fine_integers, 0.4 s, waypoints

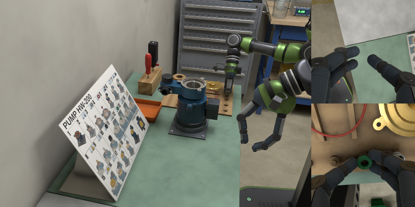R 324 -286 21, 0 0 -100, -17 -99 0, 16, tips 0 -17 145, 12 16 147, -12 16 147. L 399 457 293, 34 25 -91, 87 -45 20, 13, tips 0 15 145, 12 -14 147, -12 -15 147. Base. Camera 590 1042 740, 5 -85 -52, -100 -7 2
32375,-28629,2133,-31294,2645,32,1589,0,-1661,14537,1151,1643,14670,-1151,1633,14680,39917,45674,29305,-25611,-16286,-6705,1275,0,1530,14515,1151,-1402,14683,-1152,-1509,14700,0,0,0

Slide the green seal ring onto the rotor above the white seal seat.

33455,-27226,7253,-31290,2649,21,162,0,-1240,14398,1152,1347,14582,-1151,1429,14660,39931,45705,29300,-25713,-16220,-6488,1237,0,1456,14444,1151,-1423,14693,-1151,-1552,14688,-6,4,3
